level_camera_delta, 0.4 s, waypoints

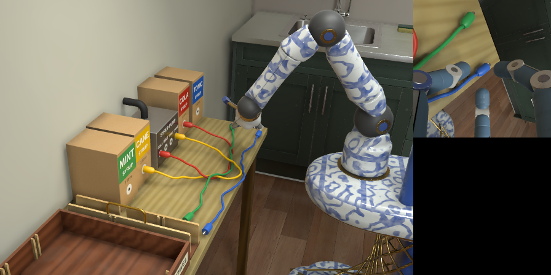R 163 738 1507, 7 58 81, 89 -40 21, 32, tips 0 -24 147, 21 12 146, -20 12 146. Camera 838, 1 47 88, 100 -2 0

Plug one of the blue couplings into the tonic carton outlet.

R539521524491523501501i500499500m499499500
